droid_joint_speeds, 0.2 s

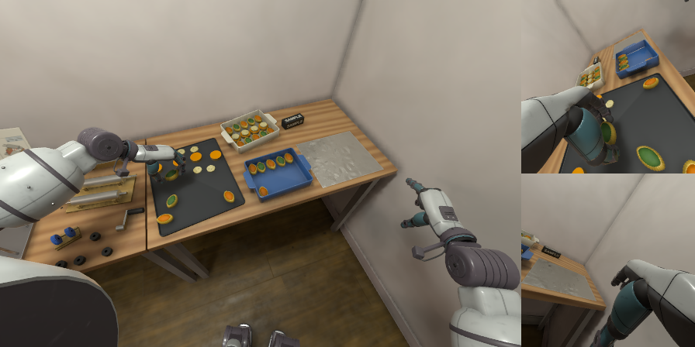R joints -15 27 19 129 26 -35 8, 515 -413 935, 55 -1 -83, 83 -2 55, 86, tips 21 -14 152, 22 130 153, 9 54 93. L joints 5 66 -6 112 74 -53 -19, 527 417 899, -1 0 -100, -79 61 1, 48, tips 21 -22 154, 34 -88 154, 9 -92 155. Torso joints 547. Base. Head 9 53. Camera 129 12 1518, 59 9 -80, 15 -99 0

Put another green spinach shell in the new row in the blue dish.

[-0.02, -0.01, -0.01, -0.02, 0.00, 0.01, -0.01, 0.28, 0.000, 0.000, 0.000, 0.000, 0.000, 0.000, 0.000, 0.000, 0.000, 0.36, -0.44, -0.34, 0.37, -1.23, -0.44, 1.45, 0.72, 0.000, 0.000, 0.000, 0.000, 0.000, 0.000, 0.000, 0.000, 0.000, 0.008, 0.000, 0.000, 0.00, 0.00, 0.00]
